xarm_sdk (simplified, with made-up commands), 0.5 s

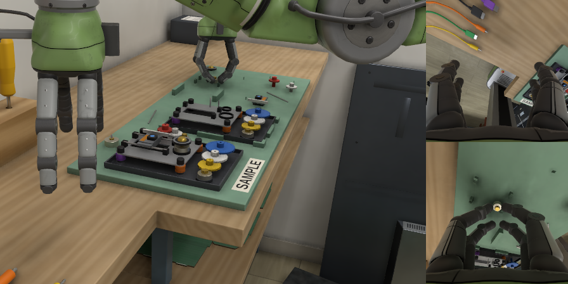R 537 -279 35, -8 15 -99, -87 -49 0, 13, tips 18 -14 146, 18 15 146, -18 12 145, -18 -10 145. L 435 403 143, 0 0 -100, 51 -86 0, 126, tips 18 74 147, 18 -74 147, -18 -74 147, -18 74 147. Base. Camera 121 814 374, 32 -86 -40, -92 -38 6
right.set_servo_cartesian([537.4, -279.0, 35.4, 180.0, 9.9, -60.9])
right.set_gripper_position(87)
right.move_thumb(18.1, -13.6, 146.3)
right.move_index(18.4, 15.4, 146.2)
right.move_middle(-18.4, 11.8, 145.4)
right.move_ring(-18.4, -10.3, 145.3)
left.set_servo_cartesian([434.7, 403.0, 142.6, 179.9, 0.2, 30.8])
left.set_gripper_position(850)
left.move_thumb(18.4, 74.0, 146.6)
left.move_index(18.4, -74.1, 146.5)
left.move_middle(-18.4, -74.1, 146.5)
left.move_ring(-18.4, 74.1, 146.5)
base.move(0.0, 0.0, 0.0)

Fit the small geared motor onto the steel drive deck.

right.set_servo_cartesian([518.9, -235.8, 75.6, 180.0, 9.7, -77.6])
right.set_gripper_position(0)
right.move_thumb(18.1, -10.5, 145.5)
right.move_index(18.4, 10.6, 145.0)
right.move_middle(-18.4, 10.2, 145.1)
right.move_ring(-18.4, -9.6, 144.7)
left.set_servo_cartesian([434.2, 403.0, 142.9, 179.9, 0.2, 30.8])
base.move(0.1, 0.1, 0.0)
